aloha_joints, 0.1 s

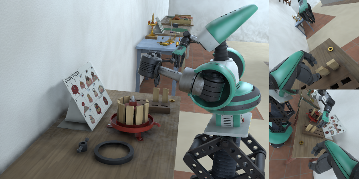R joints 107 84 -85 61 122 -105 -90, 409 -564 211, 0 -1 -100, 26 97 -1, 28, tips 15 26 125, 23 69 125, 6 68 125, -10 40 66, -21 39 60. L joints 108 -3 -96 77 96 -49 7, 454 -241 159, 0 0 -100, -29 96 0, 30, tips 15 -24 124, 24 -70 126, 6 -69 125, -10 -40 67, -22 -39 60. Torso joints 216. Base. Camera -129 1407 697, 38 -87 -32, -91 -42 4
[1.882, -0.045, -1.676, 1.336, 1.672, -0.853, 0.123, 0.32, 0.015, -0.024, 0.124, 0.024, -0.070, 0.126, 0.006, -0.069, 0.125, -0.010, -0.040, 0.067, -0.022, -0.039, 0.060, 1.873, 1.468, -1.483, 1.058, 2.125, -1.828, -1.579, 0.29, 0.015, 0.026, 0.125, 0.023, 0.069, 0.125, 0.006, 0.068, 0.125, -0.010, 0.040, 0.066, -0.021, 0.039, 0.060, 0.216, 0.000, 0.000, 0.000]

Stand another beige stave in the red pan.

[1.861, -0.039, -1.665, 1.344, 1.642, -0.858, 0.130, 0.32, 0.015, -0.025, 0.124, 0.024, -0.070, 0.126, 0.006, -0.070, 0.125, -0.010, -0.041, 0.066, -0.021, -0.039, 0.060, 1.875, 1.468, -1.481, 1.057, 2.123, -1.831, -1.578, 0.29, 0.015, 0.026, 0.125, 0.023, 0.069, 0.125, 0.006, 0.068, 0.125, -0.010, 0.041, 0.066, -0.021, 0.039, 0.059, 0.214, 0.000, 0.000, 0.000]
